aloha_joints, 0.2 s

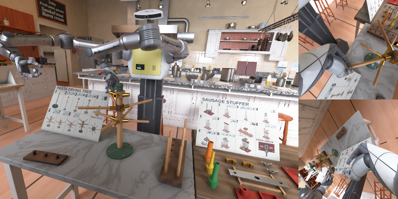R joints 46 93 -54 67 152 -96 53, 485 -552 379, -23 97 -3, 32 4 -95, 13, tips 15 30 134, 17 71 136, 7 47 80, -11 43 71. L joints 100 3 -86 86 -83 94 73, 409 -154 276, 57 -3 -82, 67 -55 49, 0, tips 17 -40 134, 18 -62 135, 7 -49 68, -11 -46 60. Torso joints 794. Base. Camera 1145 251 471, -94 -20 -27, -23 97 6
[1.745, 0.049, -1.494, 1.496, -1.455, 1.634, 1.266, 0.00, 0.017, -0.040, 0.134, 0.018, -0.062, 0.135, 0.007, -0.049, 0.068, -0.011, -0.046, 0.060, 0.801, 1.627, -0.947, 1.172, 2.661, -1.683, 0.919, 0.13, 0.015, 0.030, 0.134, 0.017, 0.071, 0.136, 0.007, 0.047, 0.080, -0.011, 0.043, 0.071, 0.794, 0.000, 0.000, 0.000]

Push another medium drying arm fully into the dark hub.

[1.744, 0.050, -1.500, 1.490, -1.453, 1.639, 1.267, 0.00, 0.019, -0.055, 0.129, 0.020, -0.045, 0.128, 0.007, -0.049, 0.068, -0.011, -0.045, 0.060, 0.801, 1.627, -0.947, 1.172, 2.661, -1.683, 0.918, 0.13, 0.015, 0.030, 0.134, 0.017, 0.070, 0.136, 0.007, 0.047, 0.080, -0.011, 0.043, 0.071, 0.794, 0.000, 0.000, 0.000]
